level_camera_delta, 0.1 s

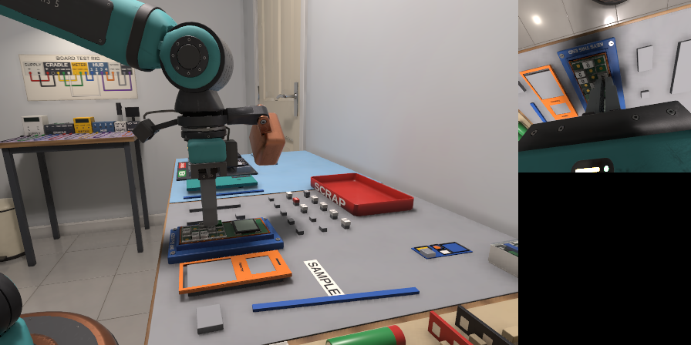R -79 172 434, 1 100 0, -23 0 97, 5. Camera 211, -1 24 97, 100 2 0

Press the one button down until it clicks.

R514492508500500500503
